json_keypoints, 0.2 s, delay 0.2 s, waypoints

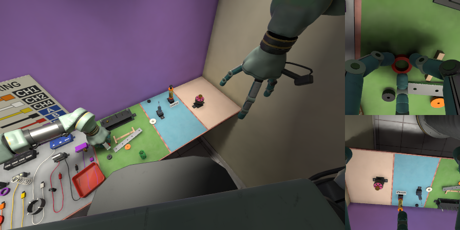R 357 -278 375, 0 0 -100, 0 100 0, 142, tips 0 -82 147, 71 41 147, -71 41 147. L 432 299 15, 0 0 -100, 93 -37 0, 26, tips 0 20 147, 19 -11 147, -19 -11 147. Base. Camera 98 -11 667, 59 -9 -80, -14 -99 0
{"right": {"points": [356.7, -278.2, 494.7, 356.6, -359.1, 374.6, 356.4, -197.0, 374.9], "thumb": [0.0, -81.8, 146.7], "index": [70.7, 40.8, 146.7], "middle": [-70.7, 40.8, 146.7]}, "left": {"points": [432.2, 299.6, 135.0, 453.9, 290.6, 15.1, 410.8, 307.8, 15.0], "thumb": [0.0, 19.7, 147.0], "index": [19.0, -10.7, 146.5], "middle": [-19.0, -11.3, 146.7]}, "base": [0.0, 0.0, 0.000]}

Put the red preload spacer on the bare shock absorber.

{"right": {"points": [356.4, -278.7, 494.7, 356.5, -359.6, 374.5, 356.3, -197.5, 374.8]}, "left": {"points": [432.7, 299.5, 155.0, 447.4, 293.2, 35.0, 417.3, 305.3, 35.1], "thumb": [0.0, 16.9, 145.6], "index": [14.9, -8.0, 144.7], "middle": [-15.2, -8.7, 145.0]}, "base": [0.0, -0.3, 0.000]}
